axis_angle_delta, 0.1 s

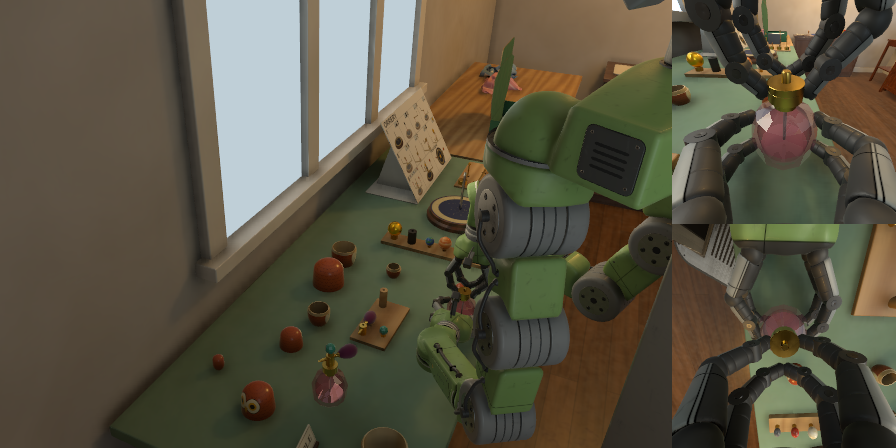R 438 -144 915, 4 1 -100, 85 53 4, 24, tips 18 -19 145, 18 21 146, -18 4 145, -18 -5 145. L 428 -124 856, 48 -83 -29, -86 -50 -1, 60, tips 19 38 146, 18 -38 146, -18 -38 146, -18 39 145. Base. Camera -319 790 1766, 70 -50 -51, -57 -82 2

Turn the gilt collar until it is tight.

right position: -0.4 -0.1 0.0; rotation: 0.00 0.00 -1.00 17.0; gripper: 0.9; thumb: 0.0 2.5 -1.2; index: 0.0 -3.8 -2.0; middle: 0.0 -3.4 -2.5; ring: 0.0 3.4 -2.4
left position: -0.1 0.1 -0.4; rotation: -0.18 0.98 0.08 0.3; gripper: 4.5; thumb: -0.1 -2.7 -0.8; index: 0.6 4.1 -1.5; middle: 0.6 4.2 -1.3; ring: 0.6 -4.2 -1.3
base: 0.0 0.0 0.0
